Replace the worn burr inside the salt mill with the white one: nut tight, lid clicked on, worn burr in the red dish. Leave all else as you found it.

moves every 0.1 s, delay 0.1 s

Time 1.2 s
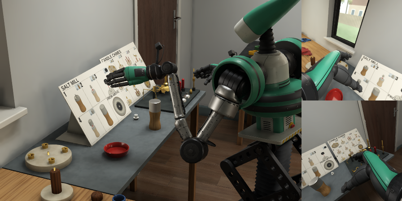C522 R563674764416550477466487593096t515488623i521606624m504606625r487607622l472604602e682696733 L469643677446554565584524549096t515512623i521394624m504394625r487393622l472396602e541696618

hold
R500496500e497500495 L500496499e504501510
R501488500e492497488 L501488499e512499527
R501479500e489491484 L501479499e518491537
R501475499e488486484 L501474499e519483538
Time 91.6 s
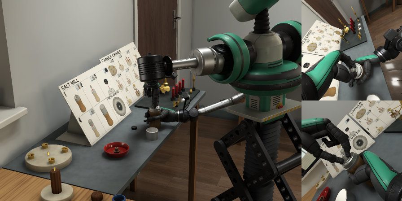C522 R497709723419510442442495581000t515536621i520558623m505540615r488550620l472596607e627680744 L503694729500600499497499400010t515469625i523445625m506443625r490457555l478458551e500617626

L500487500t500502500i500498500m500498500
L498479500500501500500t500505500i499493500m500493500r500501502l500501501
L493475499500503500500t500510500i500487500m500488500l501502504
L479481498500506500500t500513500i500483500m500485500r500501505l500501503
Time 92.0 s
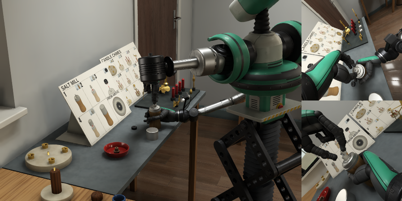C522 R497709723419510442442495581000t515536621i520558623m505540615r488549618l472596607e628680744 L502687729500600500496500400020t515473625i523439625m506437625r490458557l478458552e501617625

L466492497500509500500t500513500i501484500m500486500l501502505
L460508497500510500500t500507500r500501507l500500503
Rr500499500 L459521497500510500500i500496500r500501505l500500503
L463531497500510499500r500501503l500500502
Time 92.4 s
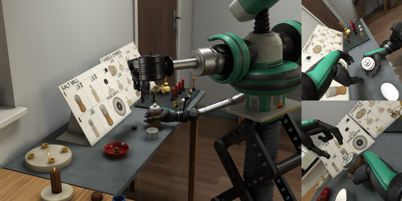C522 R497710723419510442442495581000t515536621i520558623m505540615r488549618l472596607e628680744 L488687728500600500483499401050t515486625i524421625m506421625r490459563l478460557e501617625

L469535497501511500500r500500502
L481541498501511500500
L493545499500510500500l501500501
L499541500500508501500
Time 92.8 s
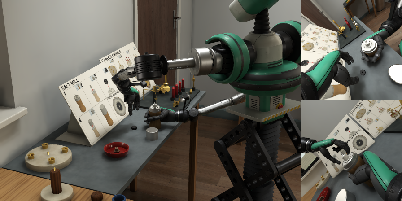C522 R497710723419510442442495581000t515536621i520558623m505540615r488550619l472596607e628680744 L477703726501600500468500405051t515486625i524421626m506421625r490460566l478460558e497619635

L501531501501506501500l500501501
L501517500
hold
hold
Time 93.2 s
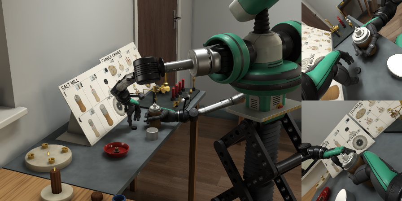C522 R497710723419510442442495581000t515536621i520558623m505540615r488550619l472596607e628680744 L477714726500600500461500408051t515486625i524421626m506421625r490460566l478461560e496624641

hold
hold
L501507500t500495500i500505500m500505500
L502515500e499503507
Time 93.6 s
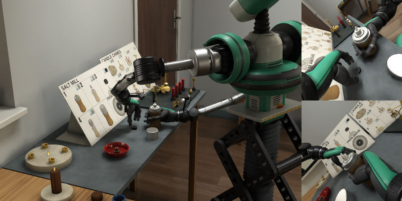C522 R497710723419510442442495581000t515536621i520558623m505540615r488550619l472596607e628680744 L477714726500600500461500408050t515486625i524421626m506421625r490460566l478461560e496624641

L502517500t500495500i500505500m500505500
L501513501t500495500i500505500m500505500
L501509500t500495500i500505500m500505500
L500505500t500495500i500506500m500505500
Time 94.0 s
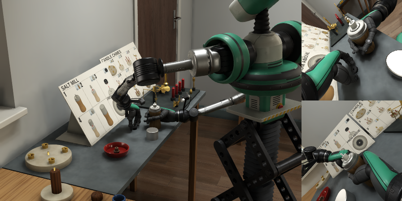C522 R497710723419510442442495581000t515536621i520558623m505540615r488550619l472596607e628680744 L477721727500600500461500408036t515479625i524428626m506428625r490460566l478461560e496626644

Lt500495500i500506500m500505500
Lt500495500i500506500m500505500
Lt500494500i500506500m500505500
Lt500493500i500506500m500505500
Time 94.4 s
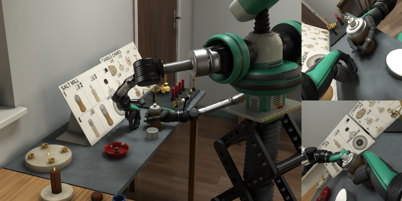C522 R497710723419510442442495581000t515536621i520558623m505540615r488550619l472596607e628680744 L477722726500600500461500408025t515476625i524436626m506435625r490460566l478461560e496627645

Lt499493499i500506500m500505500
Lt499497499i500501499m500505500
Lt500494499i500503499m500501500
Lt501489497i499505498m500502498r500500499l501500499
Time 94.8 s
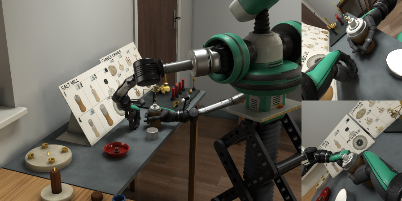C522 R497710723419510442442495581000t515536621i520558623m505540615r488550619l472596607e628680744 L477722727500600500461500408021t515475625i524439626m506439626r490460566l478461560e496627645

Lt501484496i499507498m500504497r500500497l501500497
L500496500t501483496i499508498m500505498
L501488500m500505498r500500497l501500497
L500474500500495500500t501487497i498508498r500500497l501499497
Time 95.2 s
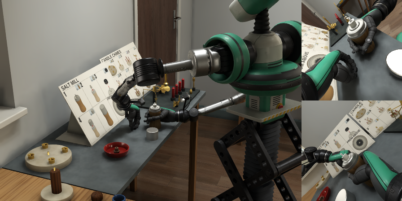C522 R497710723419510442442495581000t515536621i520558623m505540615r488550619l472596607e628680744 L477721727500600500461500408019t515473625i525439626m506439625r491460564l479461557e496627644

L500463499500489500500t502490498i498507498m500505498
L501456499500485500500t502489497r499500497l500500498
L504454499499483500500t502487497i498508497r499500497l500500498e506481474
L513457500499483500500t501486497i498509497m499505498
